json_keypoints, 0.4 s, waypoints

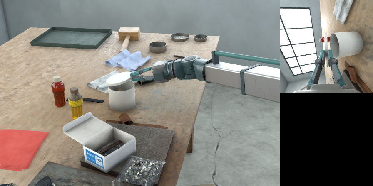R 840 -503 135, 97 -1 -24, -24 0 -97, 8. Camera 419 858 780, 25 -86 -45, -96 -26 -4
{"arm": {"points": [723.2, -502.5, 163.4, 843.1, -503.2, 148.3, 836.5, -503.2, 121.4]}}

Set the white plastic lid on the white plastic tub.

{"arm": {"points": [720.4, -502.5, 146.3, 839.3, -503.2, 127.4, 834.5, -503.2, 108.0]}}
